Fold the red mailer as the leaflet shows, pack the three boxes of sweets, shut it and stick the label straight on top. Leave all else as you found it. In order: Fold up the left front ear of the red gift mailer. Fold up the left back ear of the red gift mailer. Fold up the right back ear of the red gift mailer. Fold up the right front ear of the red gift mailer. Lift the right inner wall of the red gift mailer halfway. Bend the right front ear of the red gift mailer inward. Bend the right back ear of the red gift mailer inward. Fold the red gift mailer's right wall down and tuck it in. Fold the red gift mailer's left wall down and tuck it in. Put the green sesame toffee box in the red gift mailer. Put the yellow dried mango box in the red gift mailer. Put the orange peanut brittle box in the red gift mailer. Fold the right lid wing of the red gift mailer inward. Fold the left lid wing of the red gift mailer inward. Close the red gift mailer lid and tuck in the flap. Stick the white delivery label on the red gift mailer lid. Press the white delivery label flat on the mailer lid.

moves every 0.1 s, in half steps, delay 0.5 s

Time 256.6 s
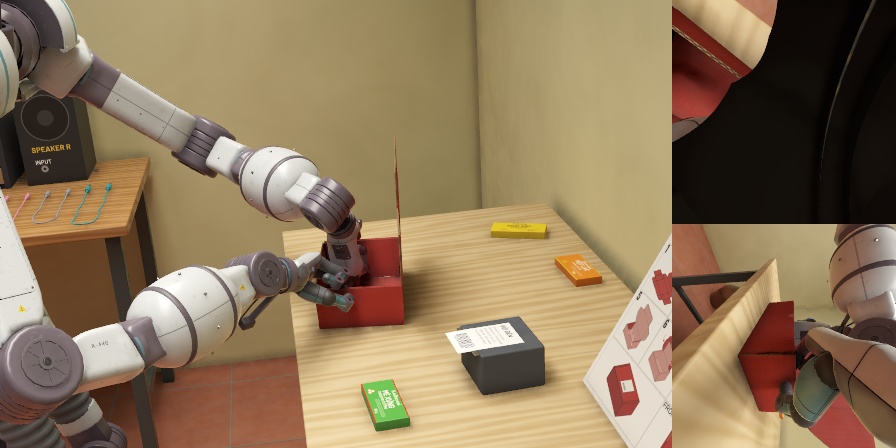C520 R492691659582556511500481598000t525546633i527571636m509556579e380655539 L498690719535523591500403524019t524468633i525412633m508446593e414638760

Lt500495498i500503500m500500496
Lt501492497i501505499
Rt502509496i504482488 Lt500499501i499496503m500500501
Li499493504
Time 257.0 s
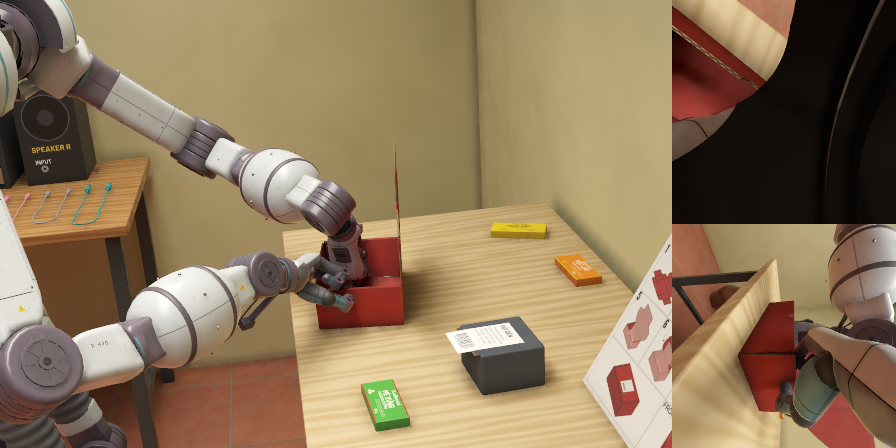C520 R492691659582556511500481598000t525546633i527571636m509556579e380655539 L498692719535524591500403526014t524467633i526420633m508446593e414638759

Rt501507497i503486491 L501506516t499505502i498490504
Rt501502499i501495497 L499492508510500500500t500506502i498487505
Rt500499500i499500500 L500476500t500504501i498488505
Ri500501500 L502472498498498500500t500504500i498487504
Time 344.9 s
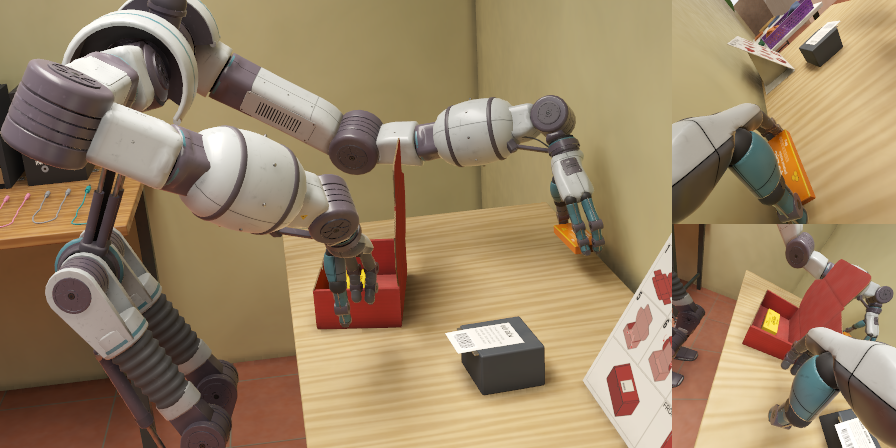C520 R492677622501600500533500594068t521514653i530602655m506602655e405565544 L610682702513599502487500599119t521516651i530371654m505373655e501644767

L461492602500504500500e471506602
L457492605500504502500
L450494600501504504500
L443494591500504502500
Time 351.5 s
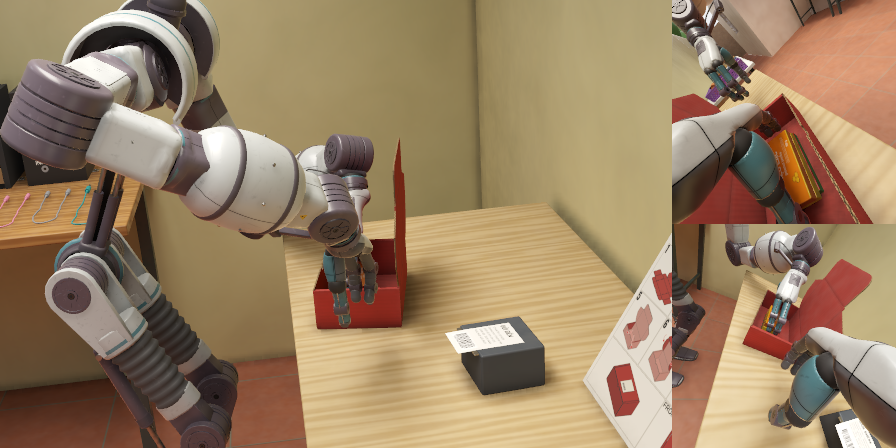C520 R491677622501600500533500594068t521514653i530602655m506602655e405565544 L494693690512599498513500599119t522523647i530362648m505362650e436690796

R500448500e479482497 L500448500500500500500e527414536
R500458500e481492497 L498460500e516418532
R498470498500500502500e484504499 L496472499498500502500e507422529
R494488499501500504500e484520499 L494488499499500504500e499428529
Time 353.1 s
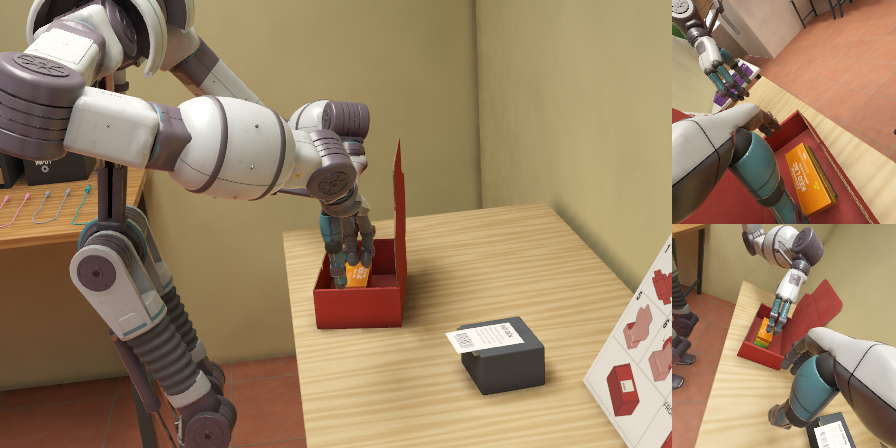C520 R491660622501600500533500594068t521514653i530602655m506602655e397562544 L493675690512599498512500599119t522523647i530362648m505362649e449653814

L500498502500500500500 B442486491
L504500501 B445487492
B452488493
B462490495
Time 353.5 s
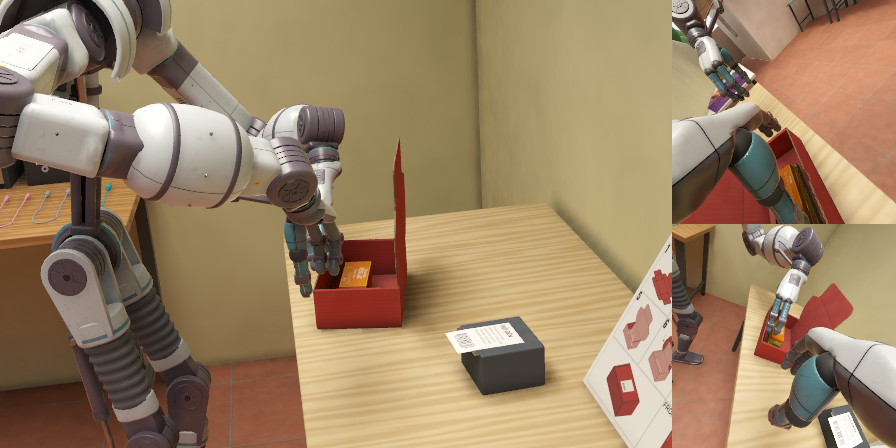C520 R473660616500600500535500594068t521514653i530602655m506602655e381562540 L476675684512599498514500599119t522523647i530362648m505362649e436653810

B475494496
R506502501500500502500 B489497498
hold
hold
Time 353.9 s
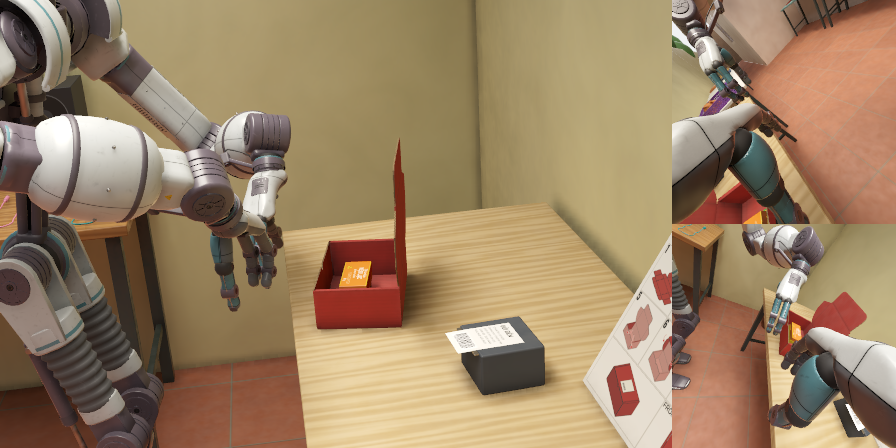C520 R445659607501600500538500593068t521514653i530602655m506602655e350562534 L450675676512599498517500599119t522523647i530362648m505362649e413653802

hold
hold
hold
hold
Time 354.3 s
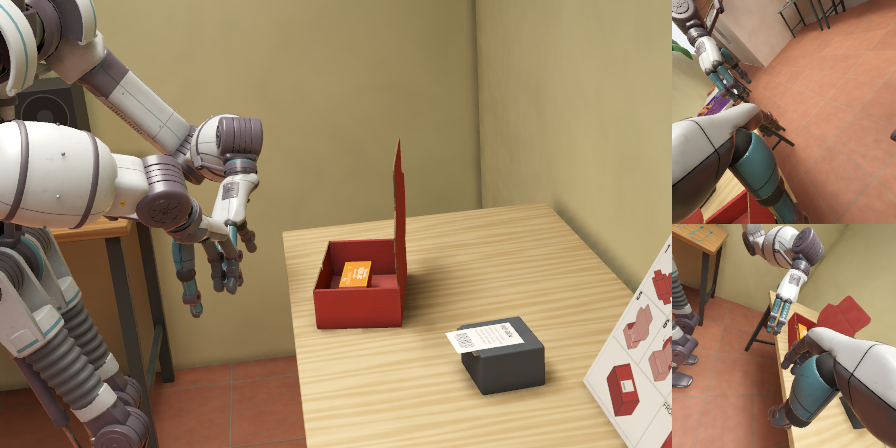C520 R433659604501600500539500592068t521514653i530602655m506602655e336562531 L439675672513599498518500598119t522523647i530362648m505362649e402653799

hold
hold
hold
hold
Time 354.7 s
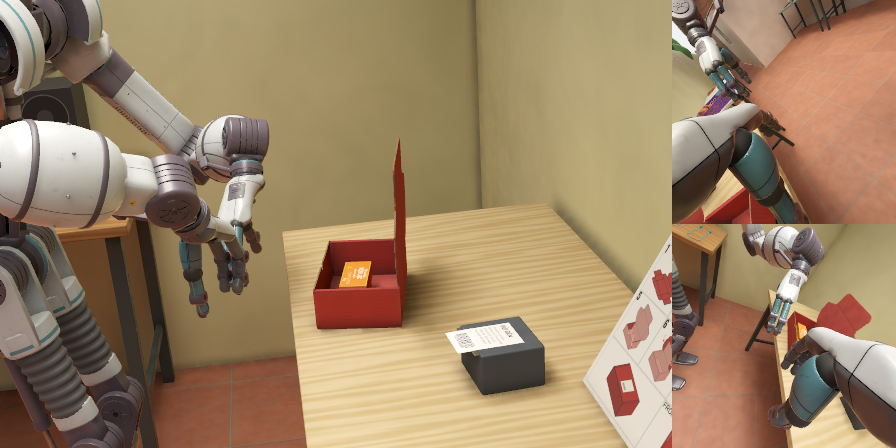C520 R435659604500600500538500592068t521514653i530602655m506602655e337562532 L441675673512599498518500598119t522523647i530362648m505362649e403653799

Lt499499500i500501501
Lt499497502i500503502m500502501
Lt500494504i500509505m500505503
Lt501491505i500511506m500507505
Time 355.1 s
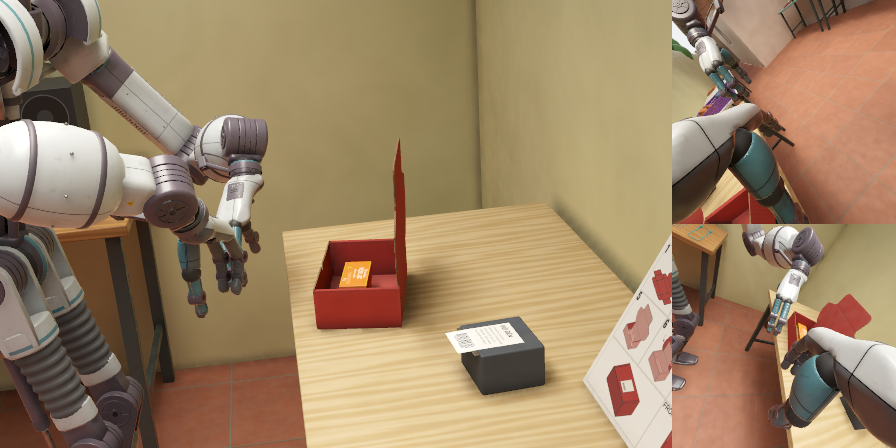C520 R435659604500600500538500592068t521514653i530602655m506602655e336562531 L441675673512599498518500598119t522523647i530362648m505362649e403653799

Li500507504m500506504
Lt500496502i500501501
hold
hold
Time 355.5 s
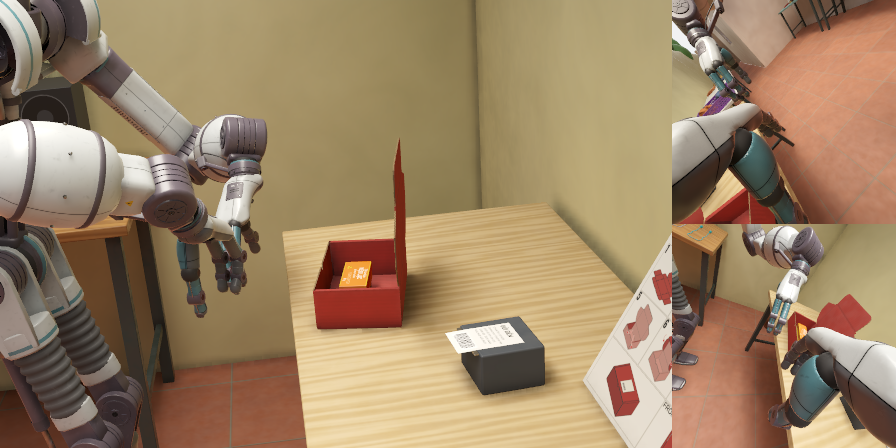C520 R435659604501600500539500592068t521514653i530602655m506602655e336562531 L441675673512599498518500598119t521521648i530364650m505363650e403653799

R526500512509512505500i500499500m500498500 L525494528493488507500t500497501i500502501m500501500
R552500521518524511500t500504500i500495500m500495500 L548488557489476516500t500494502i500504501m500505500
R564500528523528514500t500507500i500492500m500492500 L559488571485470521500t500491501i500508500m500508500
R564500528520528513500t500510500i500490500m500490500 L561488571485470521500t500490501i500509500m500510500
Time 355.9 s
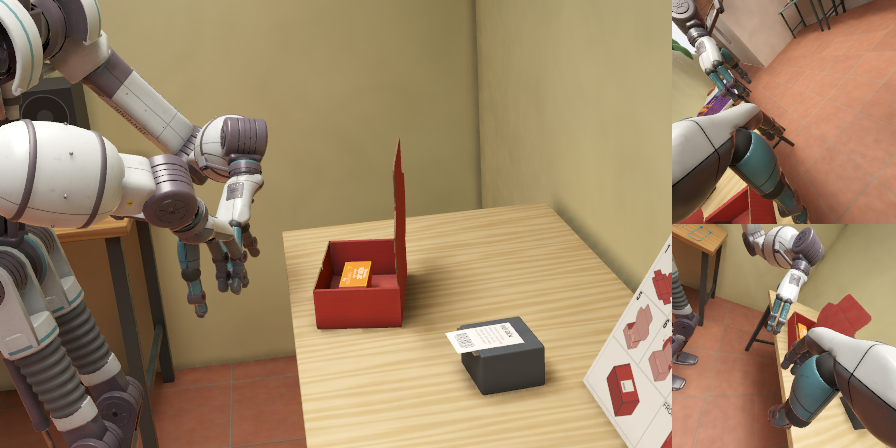C520 R435659604500600500538500592068t521514653i530602655m506602655e336562531 L441675673512599498518500598119t522514652i530371654m505369654e403653799

R564500528520528511500t500511500i500489500m500489500 L559488571485470519500t499490500i500510500m500511500
R561498526522528510500t500510500i500489500m500489500 L557488569485470519500t499491500i500509500m500511500
R559500524522528512500t500510500i500489500m500489500 L556488567485470519500t500491500i500510500m500511500
R561500524520530513500t500510500i500495500m500494500 L556488567485470519500t500491500i500510500m500511500
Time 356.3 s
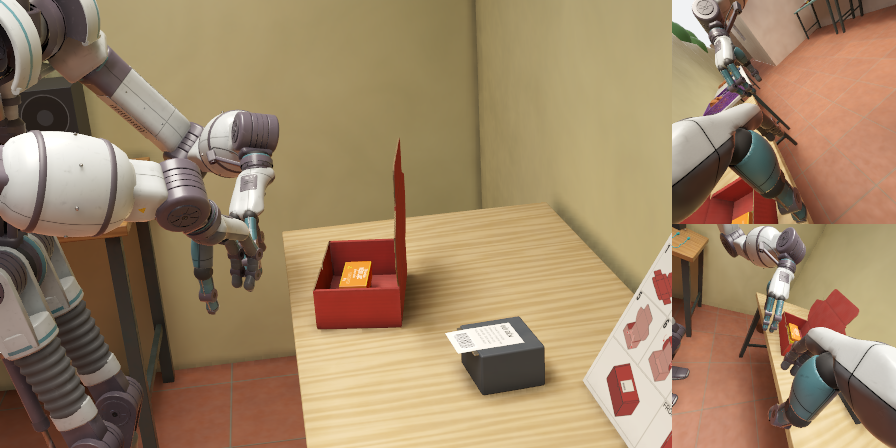C520 R442659608496600509549494587063t521515654i530599655m506599655e339568532 L447673680505600493506507600115t522510653i530375655m505373654e400652804

R561502526520530511500t500504500i500495500m500495500 L557490569485470519500t500491500i500511500m500511500
R562502528520528511500t500504500 L557488569485470519500t500491500i500511500m500511500
R559502526520528511500t500503499i500497499m500497499 L555488570487472518500t500492500i500511500m500511500
R559502526522530510500t500502500i500499500m500500499 L556488567487472518500t500492500i500511500m500511500
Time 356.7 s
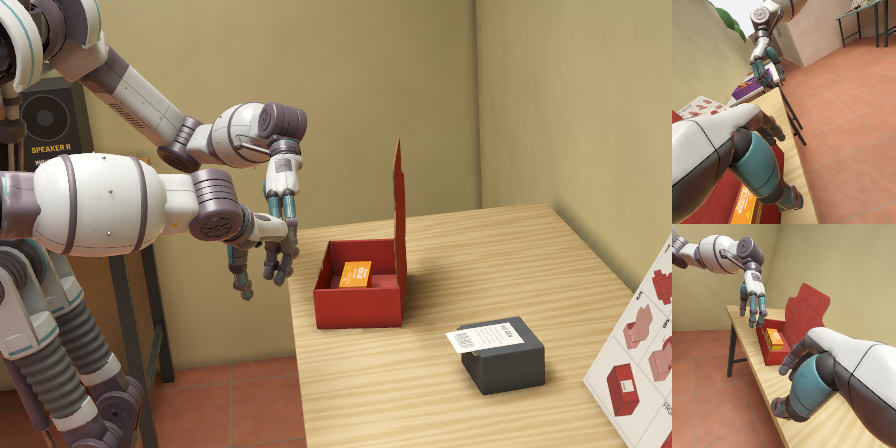C520 R455659614490596526567487573037t521528654i530585655m506586655e345583534 L460670694493598481482517597089t521497654i529388655m506386654e395650814

R559500526522530510500t500501500e527530516 L554488568485470519500t500491500i500511500m500511500
R559502524520528511500m500501500 L554490568485470519500t500491500i500511500m500511500
R559502522520528511500 L554490568485470519500t500490500i500506500m500511500
R558502520520530511500 L554488568487470518500t500490500i500506500m500505500
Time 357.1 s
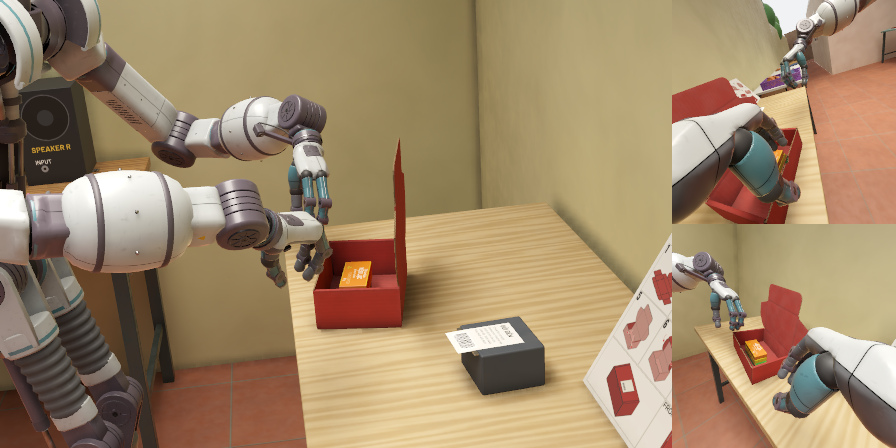C520 R469659620488589543582484555024t521535654i530579655m506579655e352594538 L472667708484593468458523588065t521486654i529402655m506400655e389648821

R561504514520530513500 L554488568487470518500t500489500i500505500m500505500
R562502508520530511500 L554488568485470519500t500495499i500506499
R561504502522530510500 L552490568485470519500i501502500m500502500
R562504495522528510500 L554490564487470518500t500498500m500501500
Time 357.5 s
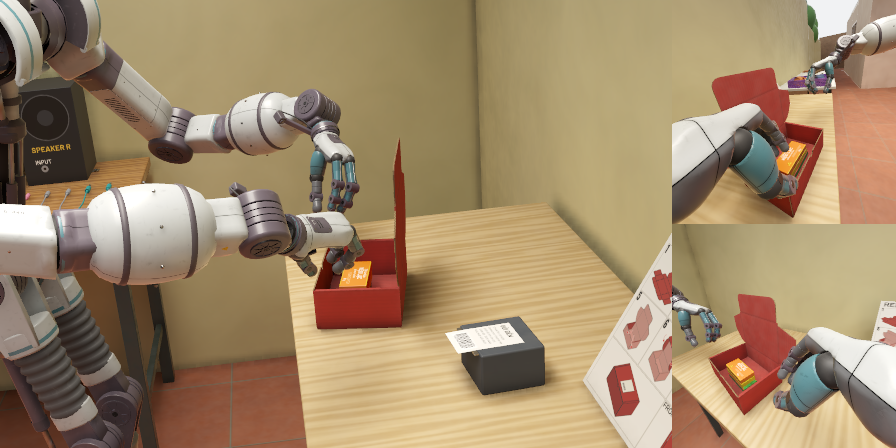C520 R482659626492580559593485533023t521536654i530579655m506579654e359602542 L484664722479586454437524573041t521476654i529415655m506414655e386647826

R564504493520528511500 L558492553487470518500t500498500i500499500
R560504494518528511500e529504513 L564494542485470519500
R536504496511518506500 L569498525485472519500
R514500498 L575498509487470518500
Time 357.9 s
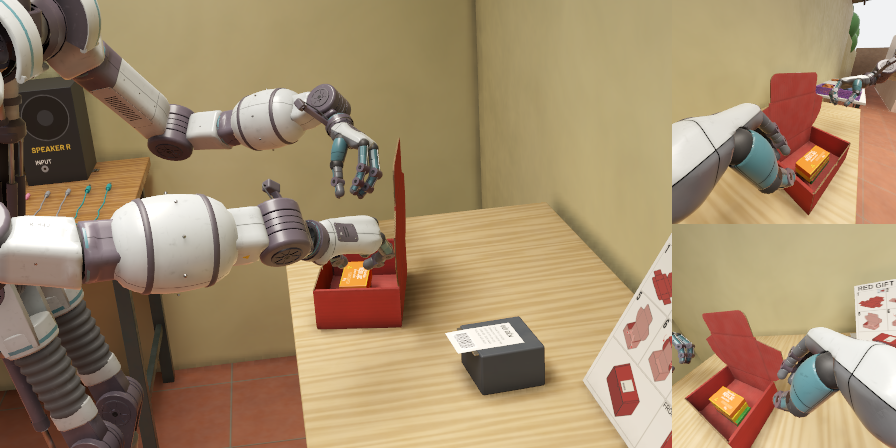C520 R496659629499569572599491510023t521536654i530579655m506579654e365608546 L496661736479577440419520555024t521465653i529422654m506420655e385645828

R500502498500502500500 L579502497487470518500
L575502489487472517500
L547502490493482509500
hold
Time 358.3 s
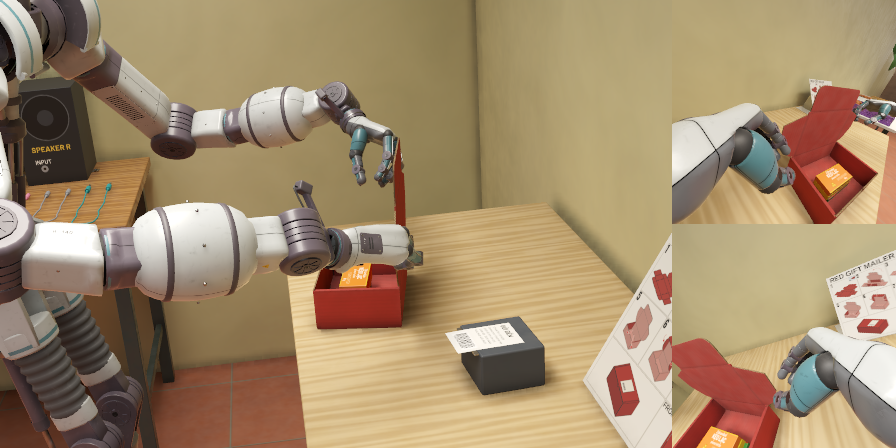C520 R509659629509557581599499490023t521536654i530579655m506579654e371612550 L510659747482567428406511533023t522464653i530421654m506421655e386644828

L502500498
hold
L500500500500498500500
hold
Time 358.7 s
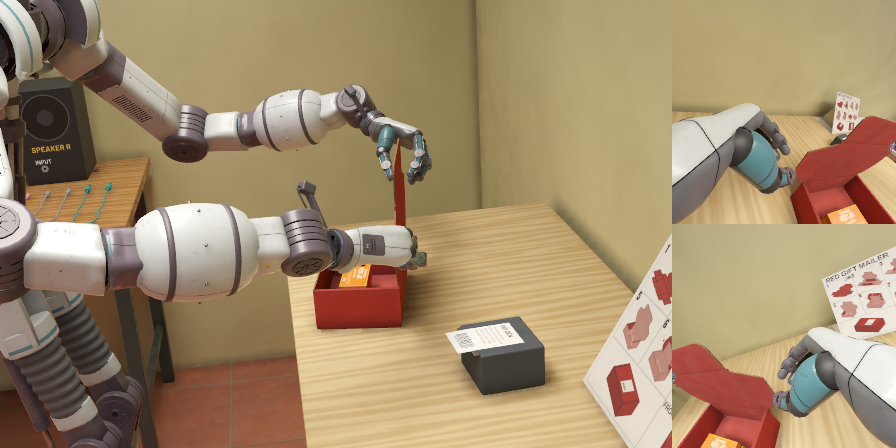C520 R510659628510557582599500488023t521536654i530579655m506579654e372612550 L526658746489557418401501514022t522464653i530421654m506421655e395645821

hold
hold
hold
hold
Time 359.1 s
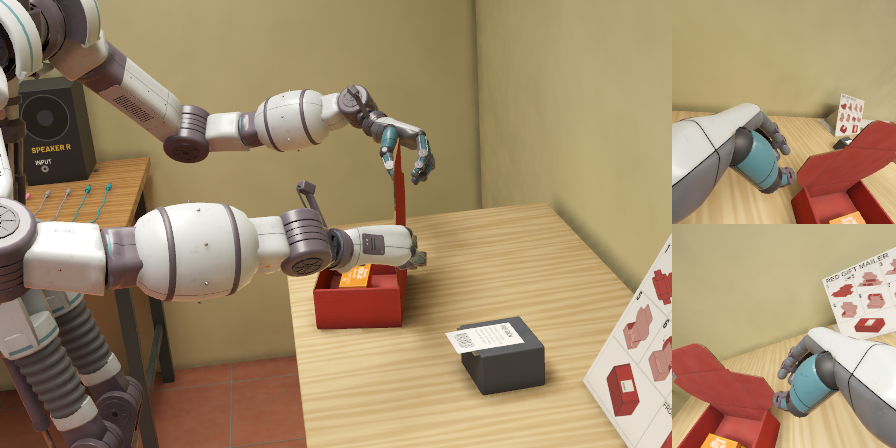C520 R510659629510557582599499488023t521536654i530579655m506579654e372612550 L527658746490557419401501512022t522464653i530421654m506421655e396645820

hold
R502502500
R504502499
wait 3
R505500519500498500500 L494500479
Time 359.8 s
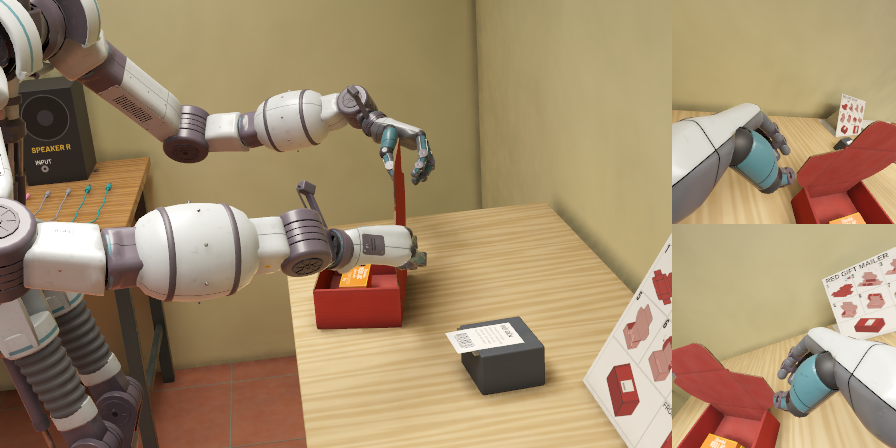C520 R510659629510557582599500488023t521536654i530579655m506579654e372612550 L527658746491557419401500512022t522464653i530421654m506421655e395645820

R511500539 L489500459500498500500
R510500547500498500500 L490500451
R506500546 L494498452
R504500548 L495498450
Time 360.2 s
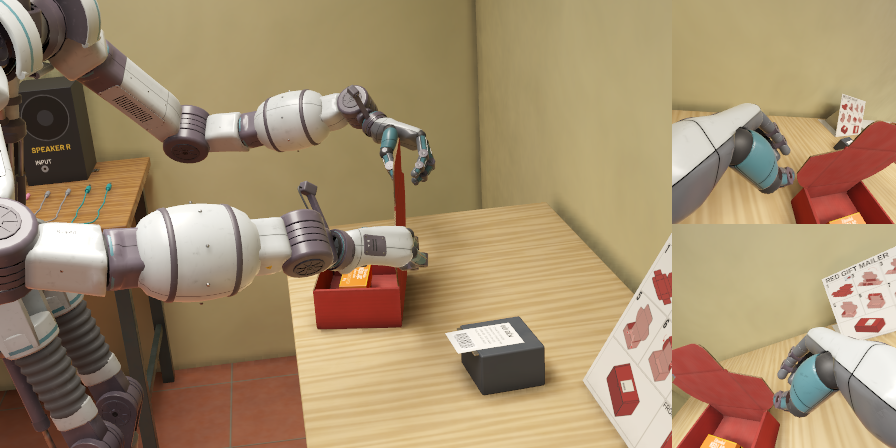C520 R510659628510557582599500488023t521536654i530579655m506579654e372612551 L527658746491557419401500512022t522464653i530421654m506421655e395645820

R506500544 L496500454
R502500526 L497500472
hold
L500500498
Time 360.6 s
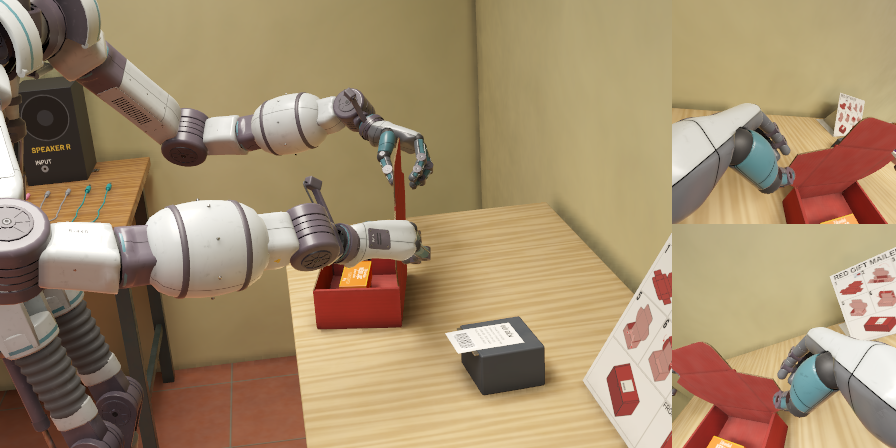C520 R512659636509557582599500490023t521536654i530579655m506579654e376614553 L525658737491557419401500511022t522464653i530421654m506421655e395647819

Rt500503500i500498500m500499500 Lt500498500i500501500m500502500
Rt500506500i500495500m500496500 Lt500495500i500505500m500505500
Rt500506500i500495500m500496500 Lm500505500
R500500502t500506500i500494500m500495500 Lt500495500i500505500m500506500
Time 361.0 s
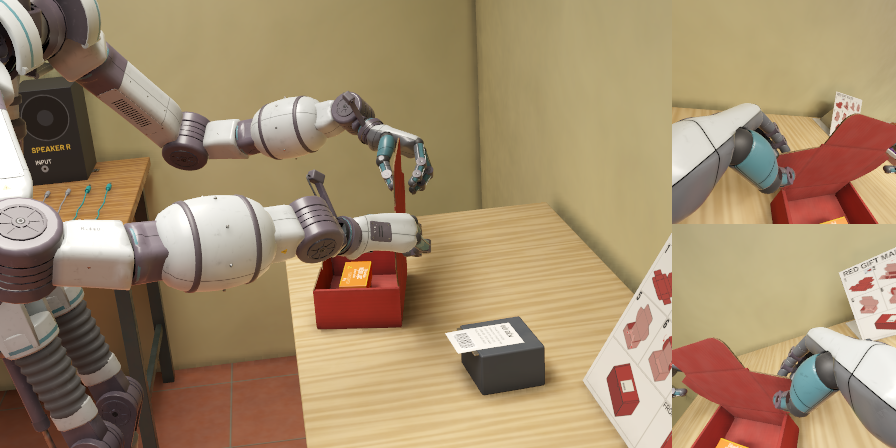C520 R513659643509557582599500490023t521536654i530579655m506579654e379615554 L524658730491557419401500511022t522464653i530421654m506421655e396648815

Rt500505500i500494500m500495500 Lt500496500i500505500m500506500
Rt500505500i500494500m500495500 Lt500496500i500505500m500506500
Rt500505500i500494500m500495500 Lt500496500i500505500m500506500
Rt500505499i500495499m500495500 Lt499496500i500505500m500506500
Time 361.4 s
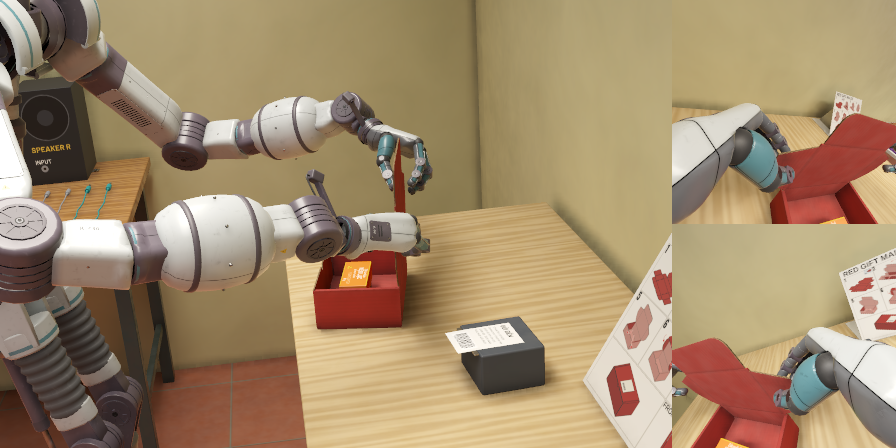C520 R513659643509557582599499490016t522540654i530576655m506577654e379614554 L524658729491557419401500511017t522461653i530424655m506424655e396648815

Rt500501499i500498499m500495500 Lt499496500i500505500
Rt500502499i500497499m501500500 Lt500497499i500502499m500502499
Rt501511497i500492498m500499499 Lt501488496i500507497m501504497
Rt502520493i499487495m500497497 Lt502479492i500511495m501507496
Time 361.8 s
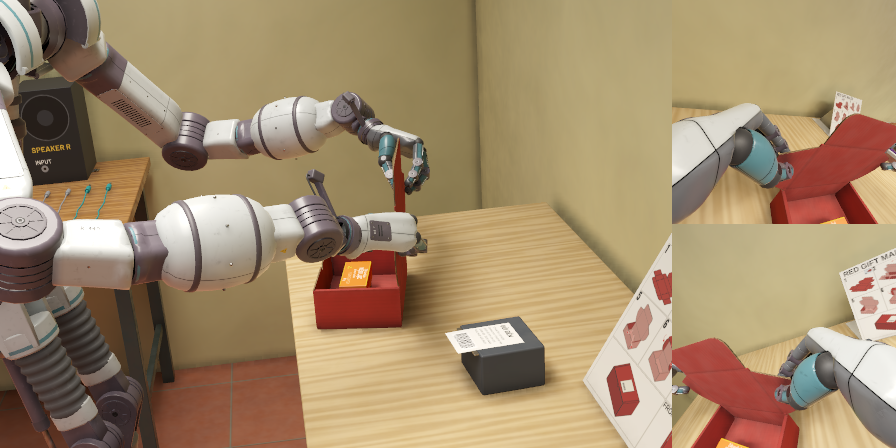C520 R513659644509557582599499490004t522546654i530569655m506571654e379614554 L524658730491557419401500511005t522456653i530430655m506431655e396648815

Rt502525490i499483493m500493496 L498500500500498500500t502477491i500513494m501508496
R494502501500510500500t502524491 L494500501500490500500i499514494m500509495
R488502500500518500500t502523491m501494497 L488500502500482500500m500509496
R482500503500520500500 L484500501500478500500
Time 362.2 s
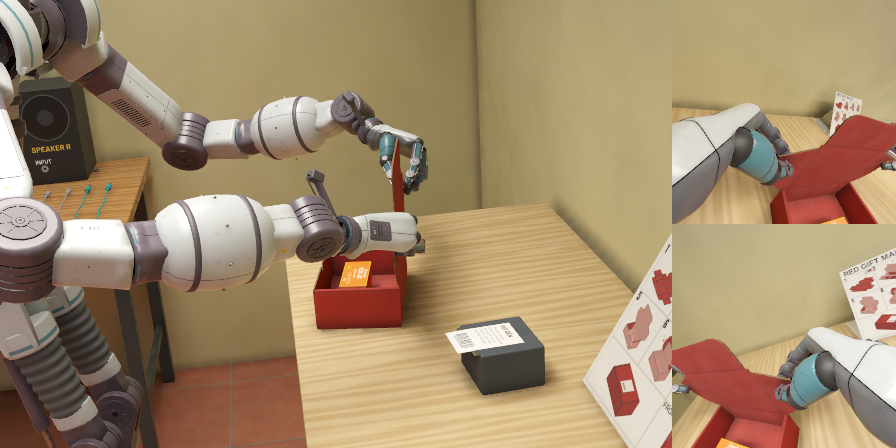C520 R513659644509557582599499490001t522546653i530567655m506568654e379614554 L524658730491557419401500511000t522454654i530433655m506434655e396648815

R481502505500522500500e461542507 L484500501500476500500
R483502505500524500500 L486502500500474500500
R485502505500526500500 L484502499500474500500
R483502507500530498500 L481502495500472500500
